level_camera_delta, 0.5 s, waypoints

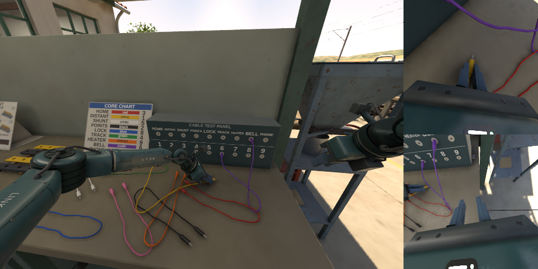R 336 239 322, -2 81 59, 100 -1 5, 26. L 36 450 480, 61 76 21, 33 0 -94, 10. Base. Camera 466, 0 43 90, 100 0 0

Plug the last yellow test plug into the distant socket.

R500500501 L376397482500442500490 B500500500
